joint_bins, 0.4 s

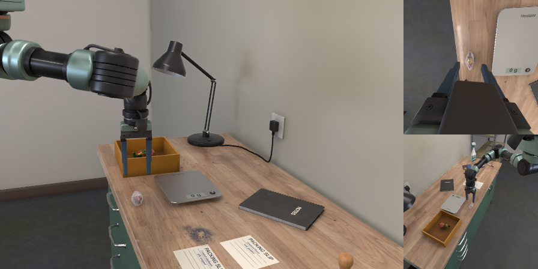R joints 106 87 -105 120 80 -78 -6, 297 -243 96, 1 1 -100, 37 -93 0, 52. Torso joints 667. Camera -675 -542 505, 95 12 -29, 13 -99 2

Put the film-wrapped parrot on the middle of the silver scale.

132 120 112 125 113 136 115 166 128
